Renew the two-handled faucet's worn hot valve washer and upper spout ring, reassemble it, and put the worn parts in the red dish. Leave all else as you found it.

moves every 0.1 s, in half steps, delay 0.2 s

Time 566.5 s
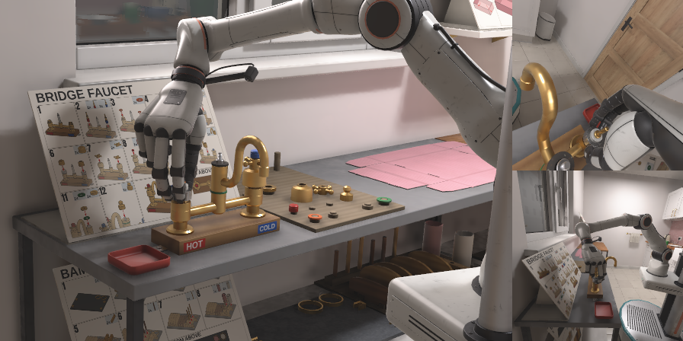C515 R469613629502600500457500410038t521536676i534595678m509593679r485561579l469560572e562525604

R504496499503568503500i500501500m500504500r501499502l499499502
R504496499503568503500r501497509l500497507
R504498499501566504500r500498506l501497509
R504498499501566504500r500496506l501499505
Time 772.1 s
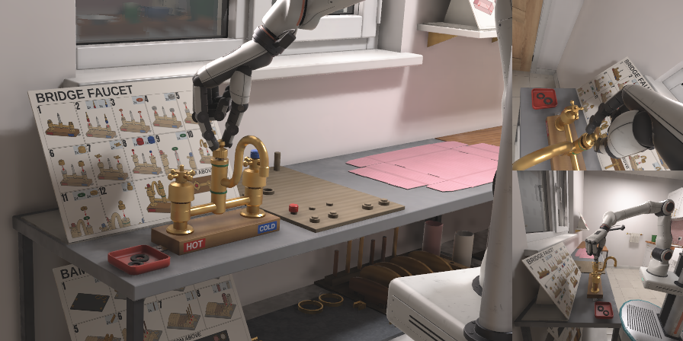C515 R486593644500600500400500506000t506556676i536576678m509564601r486559590l469558581e596502583

Rt509502499i496496497
Rt510502499i495496498
Rt510502498i494496497
Rt511503498i494495497
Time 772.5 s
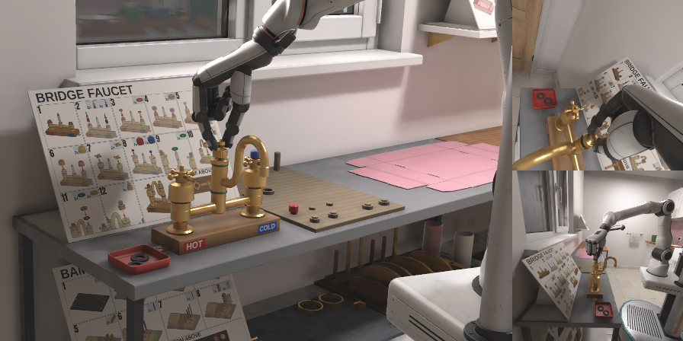C515 R486593644500600500400500506000t508554677i533579678m509564601r486559590l469558581e596502583

Rt511505498i495494497
Ri497493498
Rt504499500i497500500
Rt503496500i499503500
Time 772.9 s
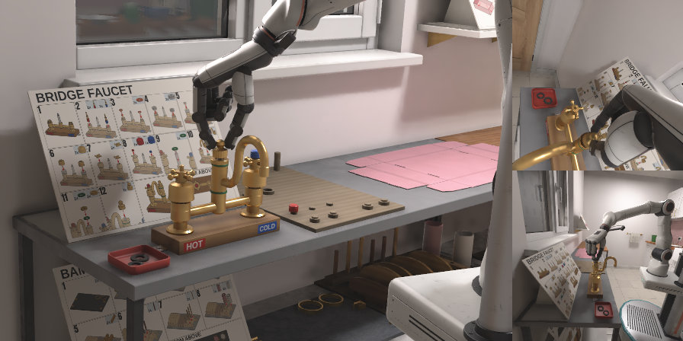C515 R486594644500600500400500506004t517549676i524583678m509564601r486559590l469558581e596502583

Rt502495500i499504500
Rt498496500i502503500
Rt492500500i508500500
Rt486505500i513495500
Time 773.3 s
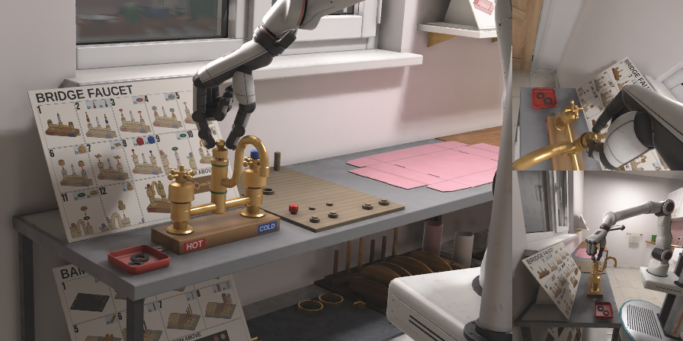C515 R486593644500600500400500506010t520544676i522586678m509564601r486559590l469558581e596502583

Rt486509500i513492500
Rt492509500i507492499
Rt500508500i500493499
Rt506508499i496492498
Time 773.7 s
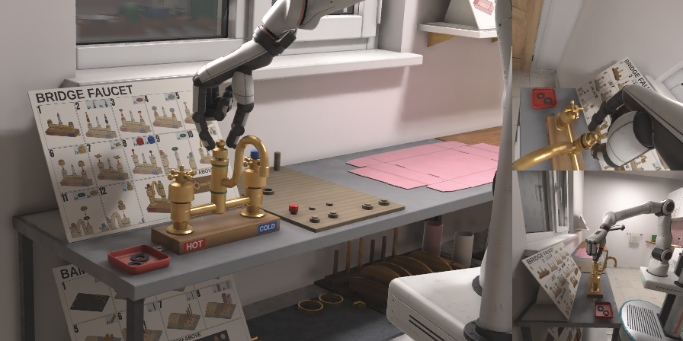C515 R486593644500600500400500506001t504550677i538581678m509564601r486559590l469558581e596502583

Rt507508499i495492498
Rt506503500i496495499
Rt506502500
Rt508502500i496496498
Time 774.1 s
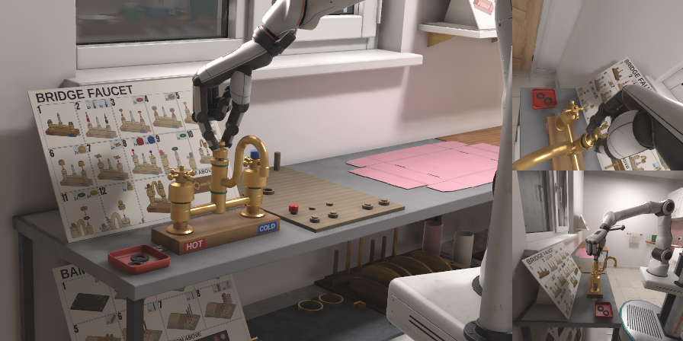C515 R486593644500600500400500506000t506556676i535577678m509564601r486559590l469558581e596502583

Rt509502499i495496497
Rt510502499i494496497
Rt511503498i494495497
Rt511504498i494494497
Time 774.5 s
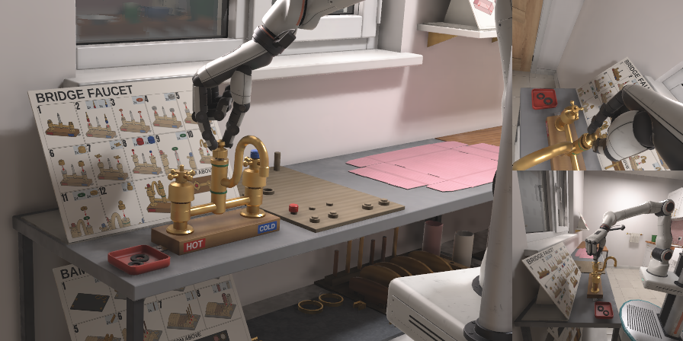C515 R486593644500600500400500506000t509554677i532579678m509564601r486559590l469558581e596502583

Rt510506498
Rt508507498i498493498
Rt504498500i499501500
Rt503495500i499504500
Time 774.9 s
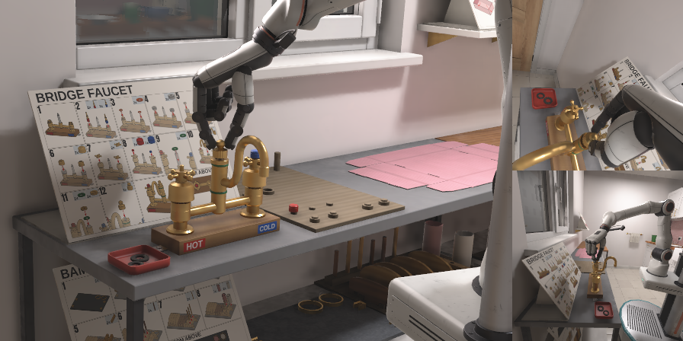C515 R486593644500600500400500506004t517549676i524583678m509564601r486559590l469558581e596502583

Rt501495500i500504500
Rt494498500i505502500
Rt487503500i511498500
Rt485508500i514493500
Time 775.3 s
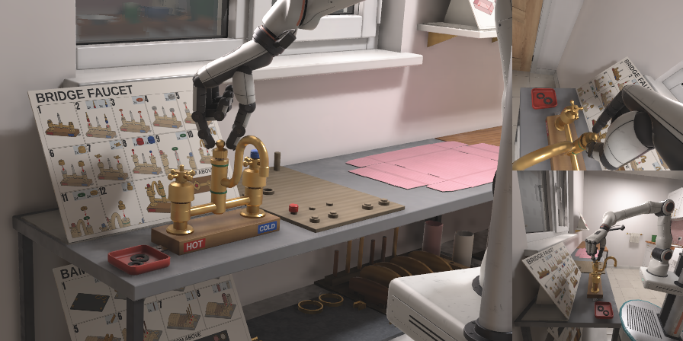C515 R486593644500600500400500506010t521544676i522586678m509564601r486559590l469558581e596502583

Rt489509500i510491500
Rt497508500i503492499
Rt504508499i497492498
Rt508508499i495492498
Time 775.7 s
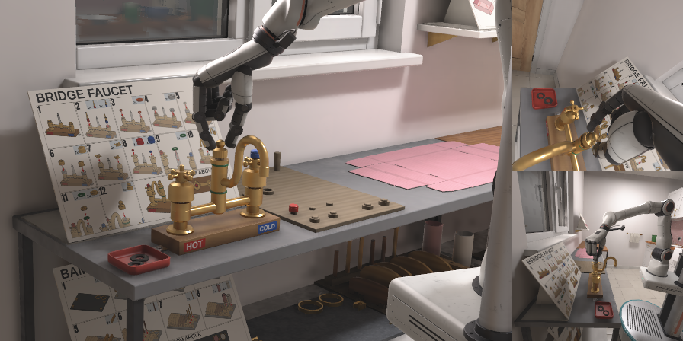C515 R486593644500600500400500506000t503552677i538579678m509564601r486559590l469558581e596502583

Rt507504500i496494499
Rt506502500i496495498
Rt507502500i496496498
Rt508502499i495496497
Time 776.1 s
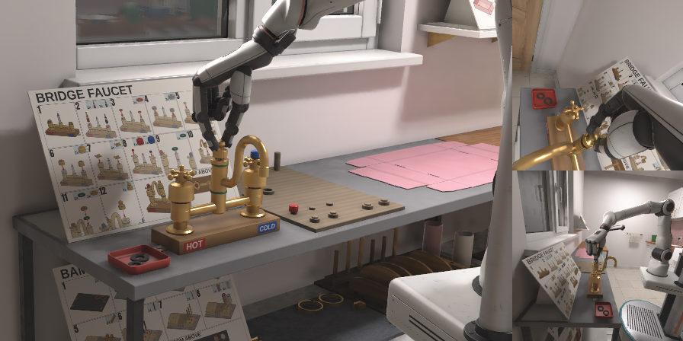C515 R486593644500600500400500506000t507556676i535577678m509564601r486559590l469558581e596502583

Rt510502499i495496498
Rt511502498i494496497
Rt511504498i494495497
Rt510505498i495494497
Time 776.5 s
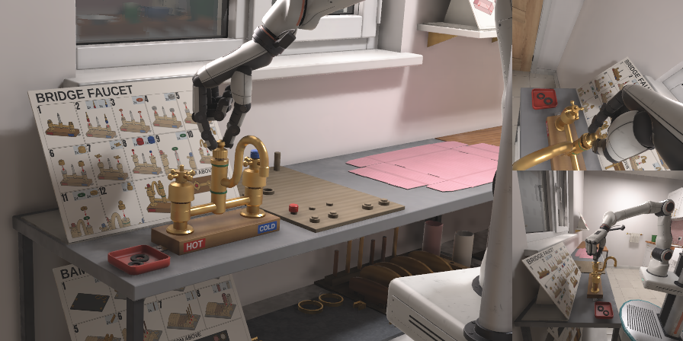C515 R486593644500600500400500506000t511552676i530581678m509564601r486559590l469558581e596502583

Rt508506498i497493498
Rt504498500i498500500
Rt503496500i499503500
Rt502495500i500504499
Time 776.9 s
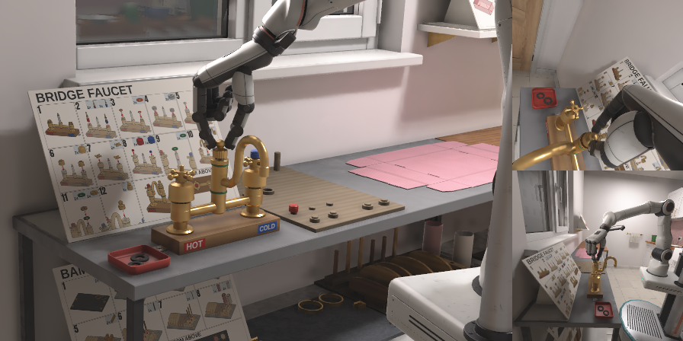C515 R486593644500600500400500506004t518549676i523583678m509564601r486559590l469558581e596502583

Rt497497500i503503499
Rt490501500i509500500
Rt485506500i513495500
Rt486509500i512491500
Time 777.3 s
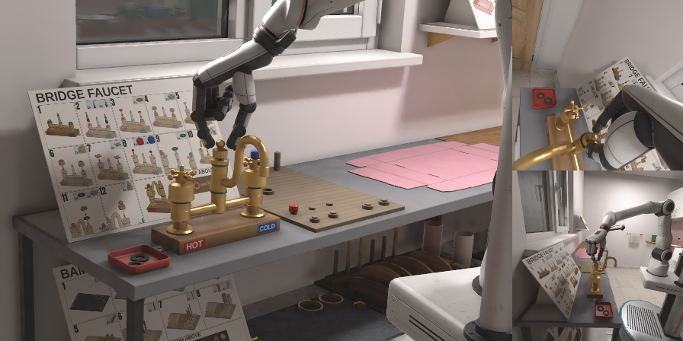C515 R486593644500600500400500506011t518544676i525587677m509564601r486559590l469558581e596502583

Rt493509500i506492500
Rt502508500i500492500
Rt507508500i495492499
Rt508507499i495492498
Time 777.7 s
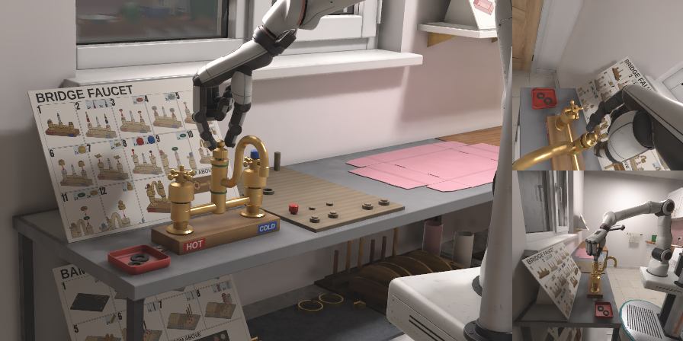C515 R486593644500600500400500506000t503552676i538579678m509564601r486559590l469558581e596502583

Rt507503500i496495498
Rt507502500i496496498
Rt508501500i495496498
Rt509501499i495496497
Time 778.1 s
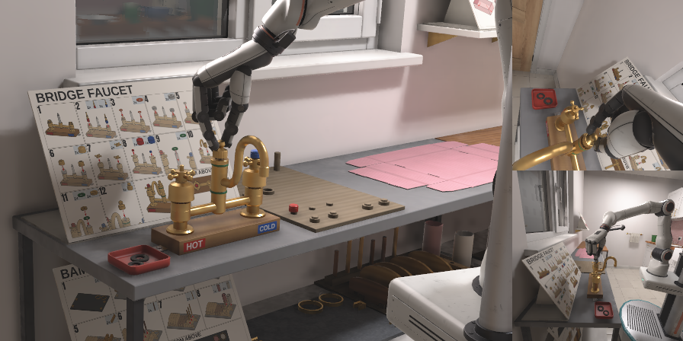C515 R486593644500600500400500506000t507556677i535577678m509564601r486559590l469558581e596502583

Rt510502498i494496497
Rt511503498i494495497
Rt511505498i495494497
Rt510506498i497493497
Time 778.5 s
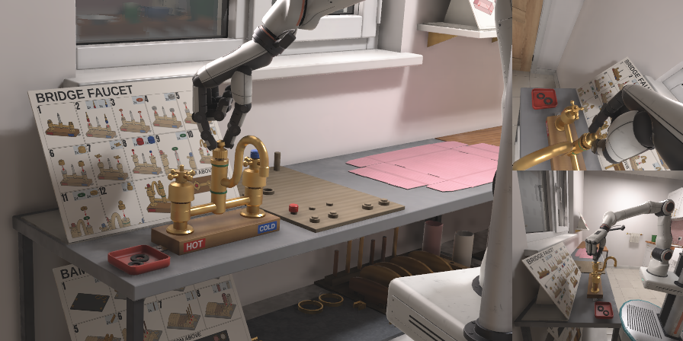C515 R486593644500600500400500506000t512551676i528582678m509564601r486559590l469558581e596502583

Ri499492498
Rt503497500i498502500
Rt502494500i499504500
Rt499495500i501504499
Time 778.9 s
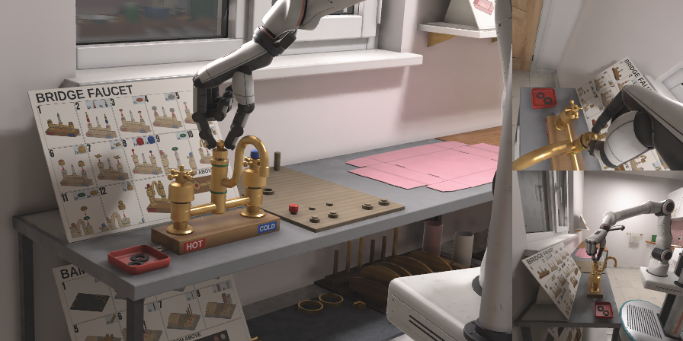C515 R486593645500600500400500506004t519549676i523583678m509564601r486559590l469558581e596502583

Rt493498500i507501500
Rt486504500i512497500
Rt485509500i513492500
Rt491510500i509492500
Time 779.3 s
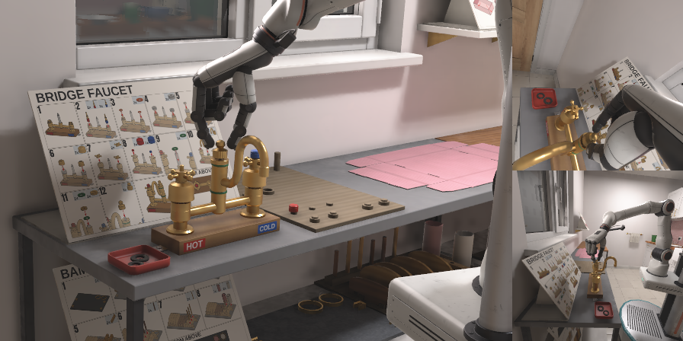C515 R486593644500600500400500506011t515544676i527587678m509564601r486559590l469558581e596502583

Rt499509500i502492500
Rt505508500i496492499
Rt507507499i494492498
Rt507503500i496495498
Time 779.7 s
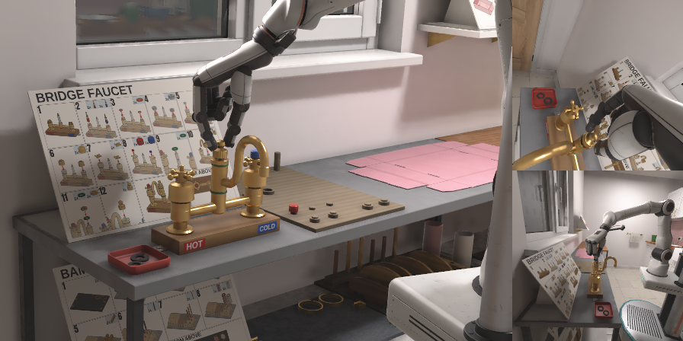C515 R486593644500600500400500506000t504554677i538578678m509564601r486559590l469558581e596502583

Rt507502500i497496498
Rt508502500i497496498
Rt509501499i495496497
Rt510501498i494496497
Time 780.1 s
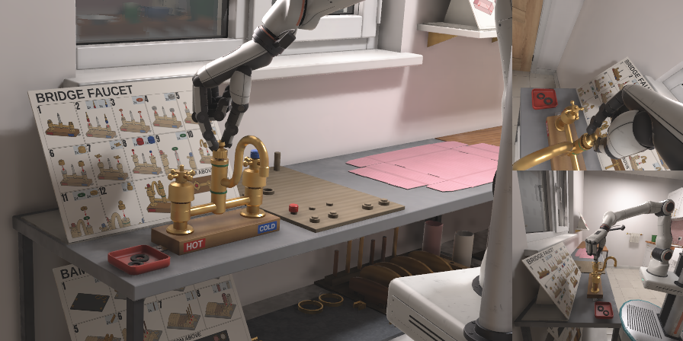C515 R486593644500600500400500506000t507556677i534578678m509564601r486559590l469558581e596502583

Rt511502498i494495497
Rt510504499i494494498
Rt509505499i495493498
Rt508506499
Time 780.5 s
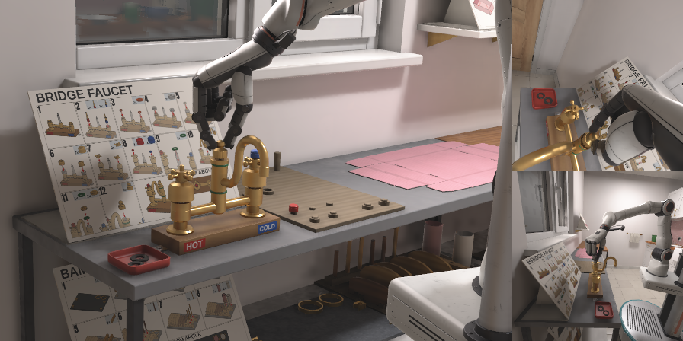C515 R486593644500600500400500506002t514550676i527582678m509564601r486559590l469558581e596502583

Rt504498500i499501500
Rt502495500i499504500
Rt501495499i500504499
Rt496497499i504502499
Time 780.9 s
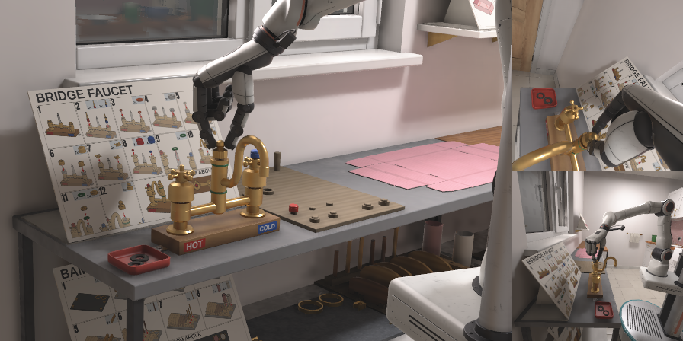C515 R486593644500600500400500506006t519547677i522584679m509564601r486559590l469558581e596502583

Rt489502500i510499500
Rt485507500i514494500
Rt487509500i512492500
Rt495509500i505492499
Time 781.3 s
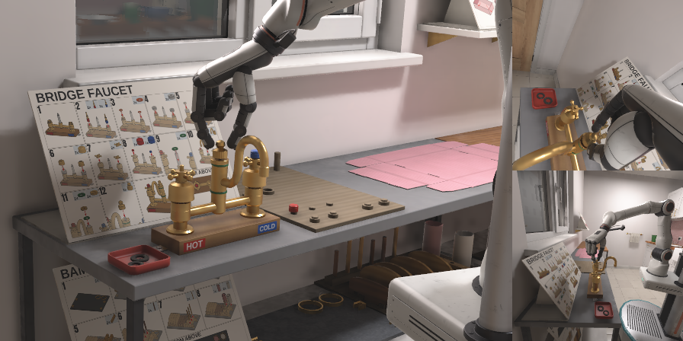C515 R486593644500600500400500506010t515544676i527586678m509564601r486559590l469558581e596502583

Rt503508500i498492499
Rt507508499i494492498
Rt508504500i495494499
Ri496495499
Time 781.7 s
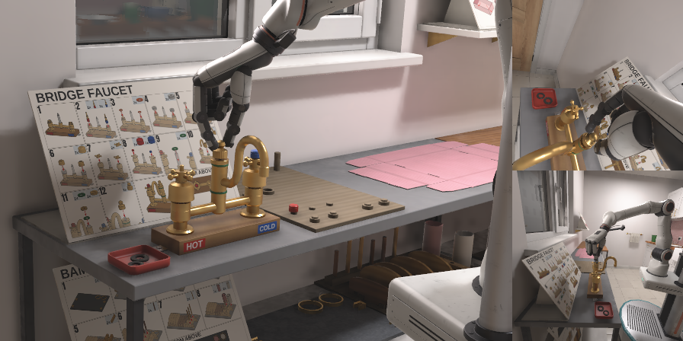C515 R486593644500600500400500506000t506556676i537576678m509564601r486559590l469558581e596502583

Rt507502500i497496498
Rt508502499i496496497
Rt510502499i495497497
Rt510502499i494496498
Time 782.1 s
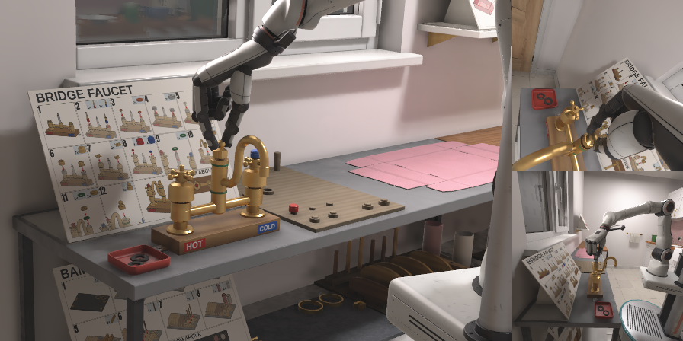C515 R486593644500600500400500506000t507555677i534577678m509564601r486559590l469558581e596502583

Rt511503499i494495498
Rt510505498i494494498
Rt509506498
Rt505498500i498501500
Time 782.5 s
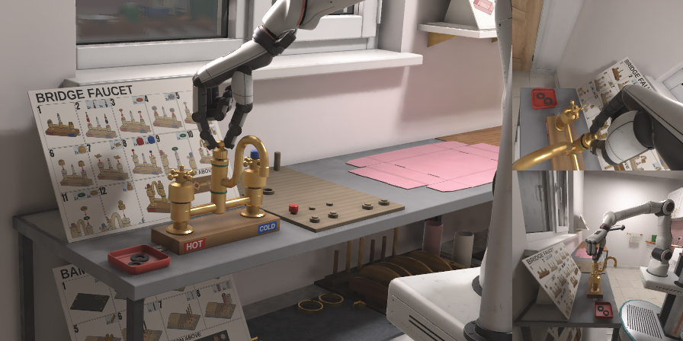C515 R486593644500600500400500506002t514550677i527582678m509564601r486559590l469558581e596502583

Rt503496500i499503500
Rt502495500i500505500
Rt498496500i502503500
Rt491500500i508500500
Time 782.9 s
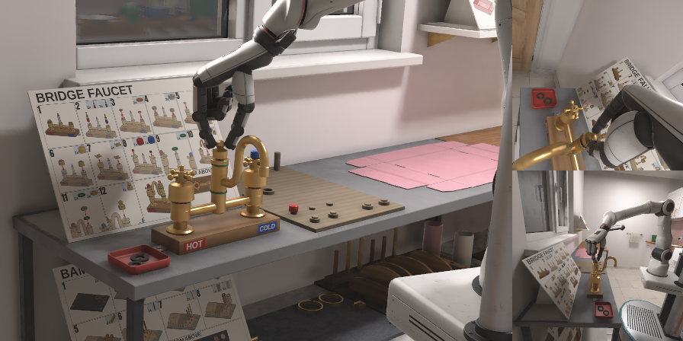C515 R486593644500600500400500506007t520546677i522585678m509564601r486559590l469558581e596502583

Rt486505500i513495500
Rt485509500i513492500
Rt492509499i507492499
Rt500509499i500492498
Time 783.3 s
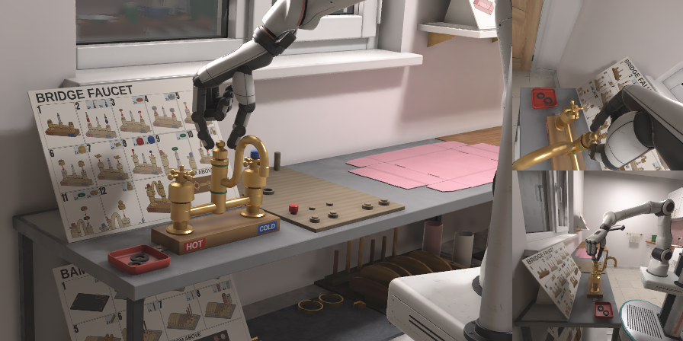C515 R486593644500600500400500506006t508546677i534584679m509564601r486559590l469558581e596502583

Rt506508499i496492498
Rt508507500i495492498
Rt507503501i496495499
Rt506502500i496496498
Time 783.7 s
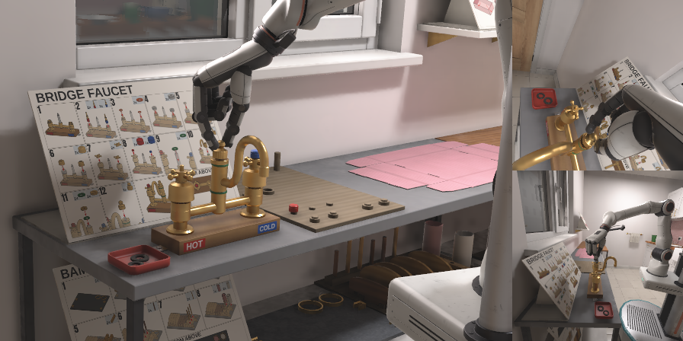C515 R486593644500600500400500506000t506556676i537576678m509564601r486559590l469558581e596502583

Rt508501499i496496498
Rt509501499i495496498
Rt510502499i494496498
Rt510503498i494496497
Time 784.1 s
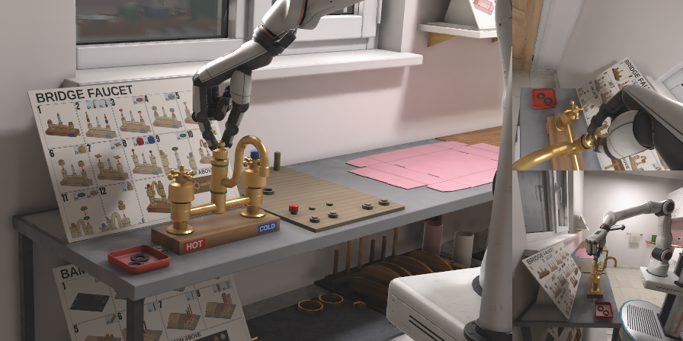C515 R486593644500600500400500506000t509554676i533579678m509564601r486559590l469558581e596502583

Rt510504498i494494497
Rt510505498
Ri498493498
Rt504497500i499502500
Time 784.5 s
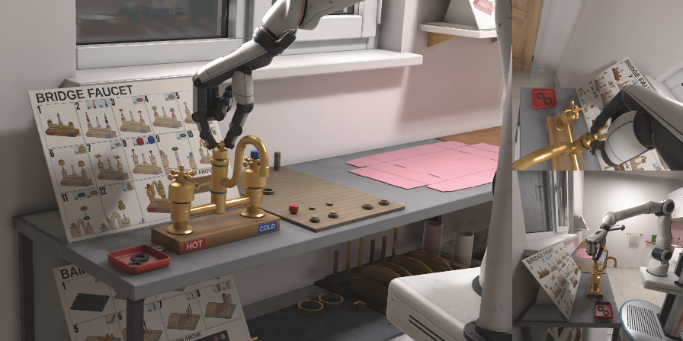C515 R486593644500600500400500506003t516549676i524583678m509564601r486559590l469558581e596502583

Rt501495500i499505500
Rt500495500i500504499
Rt494498500i505502500
Rt488503500i512498500
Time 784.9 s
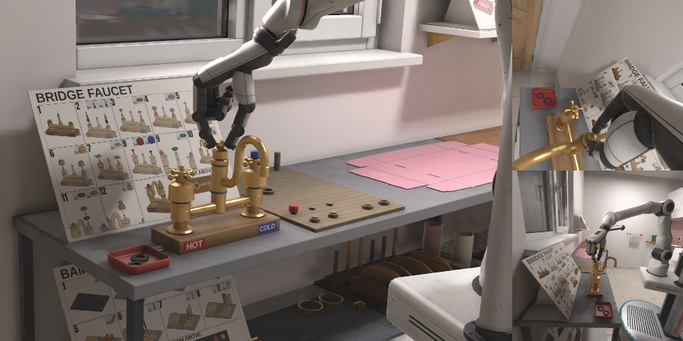C515 R486593644500600500400500506009t520545676i522586678m509564601r486559590l469558581e596502583

Rt485508500i514493500
Rt489509500i510491500
Rt497508500i503492500
Rt504508500i497492499
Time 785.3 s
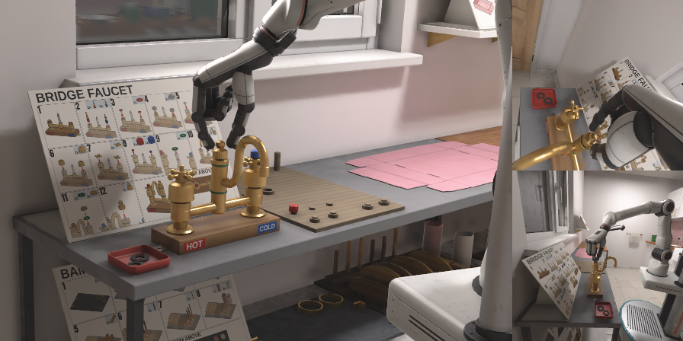C515 R486593644500600500400500506006t508547676i534584678m509564601r486559590l469558581e596502583

Rt508508500i495492498
Rt507504500i495495498
Rt506502500
Rt507502499i496496498
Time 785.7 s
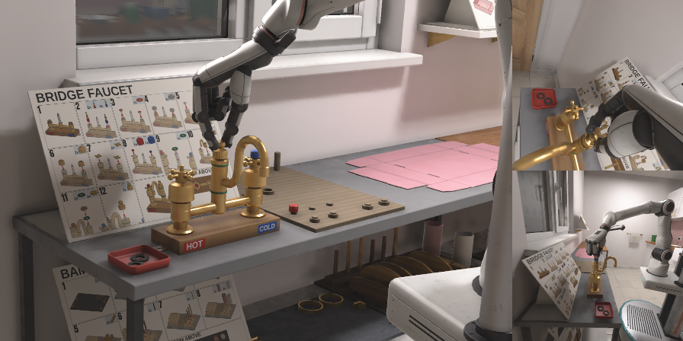C515 R486593644500600500400500506000t507557677i535576678m509564601r486559590l469558581e596502583

Rt508501499i496496498
Rt510502499i495496498
Rt510502498i494496497
Rt511503498i494495497
